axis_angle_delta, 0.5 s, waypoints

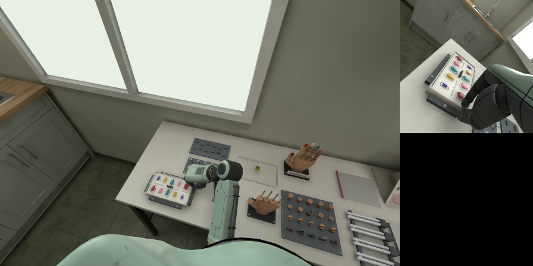R 352 308 66, 7 7 -99, -33 94 5, 0, tips 19 44 149, 21 69 150, 8 53 86, -13 49 76. Base. Head 41 49. Camera 89 52 847, 50 44 -75, 66 -75 0

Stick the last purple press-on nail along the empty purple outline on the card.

position: -7.0 1.9 -0.8; rotation: -0.40 0.91 0.02 11.2; thumb: 0.0 0.4 -0.1; index: 0.0 -0.4 -0.1; middle: 0.0 0.0 0.0; ring: 0.0 0.0 0.0
base: 0.0 0.0 0.1
head: -0.1 0.0
